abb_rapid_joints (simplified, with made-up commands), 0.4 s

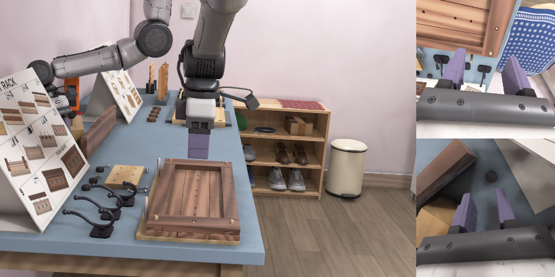R joints -1 3 -17 78 17 -93 39, 299 -137 74, -34 16 -93, 42 91 0, 32. L joints -49 58 -53 122 -20 -55 82, -91 289 179, 0 0 -100, 0 100 0, 56. Torso joints 762. Base. Camera -96 1296 462, -1 -97 -25, -100 0 6
T_ROB_R: MoveAbsJ [-1.3,3.4,-16.5,77.9,17.2,-92.7,39.4], v10, fine, tool0;
T_ROB_R: g_MoveTo 31.6;
T_ROB_L: MoveAbsJ [-49.1,58.1,-53.4,122.4,-19.6,-55.0,82.2], v10, fine, tool0;
T_ROB_L: g_MoveTo 56.4;
Set_torso [761.8];
Set_base [0.0,0.0,0.0];

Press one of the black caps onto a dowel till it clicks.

T_ROB_R: MoveAbsJ [-1.3,2.2,-17.3,73.3,16.2,-88.1,39.1], v80, fine, tool0;
Set_base [0.0,-0.2,0.0];
